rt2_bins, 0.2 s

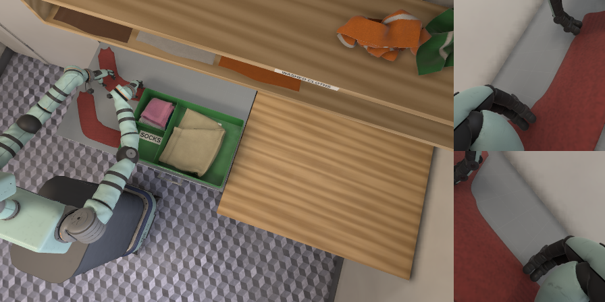R 714 -52 805, -1 0 -100, 99 10 -1, 44, tips 13 11 104, 17 67 105, 4 68 105. L 717 115 805, 0 -1 -100, -92 40 0, 43, tips 12 -11 105, 18 -67 105, 4 -68 105. Base. Camera 322 -680 2073, 19 7 -98, 34 -94 0

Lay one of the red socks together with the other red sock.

0 128 128 127 128 128 128 116 128 128 128 128 128 128 128 128 128 128 128 127 128 128 128 117 128 128 128 128 128 128 128 128 128 128 128 128
